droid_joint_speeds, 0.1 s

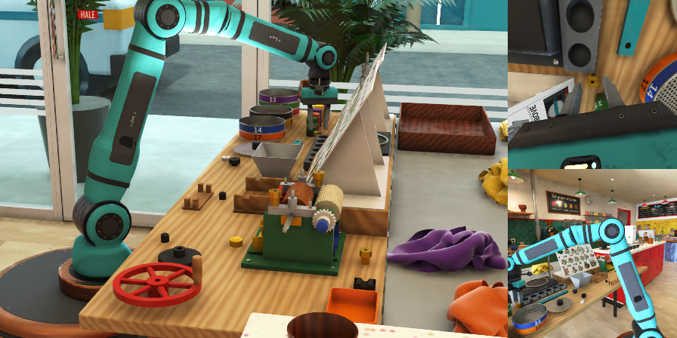R joints -36 14 96 0 70 -69, 646 426 830, 0 0 -100, -97 -26 0, 39. Base. Camera 762 -1933 1414, -13 95 -30, 99 14 1

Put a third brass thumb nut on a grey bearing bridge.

[0.00, 0.02, 0.07, 0.00, -0.08, 0.00, 0.65, 0.000, 0.000, 0.00]
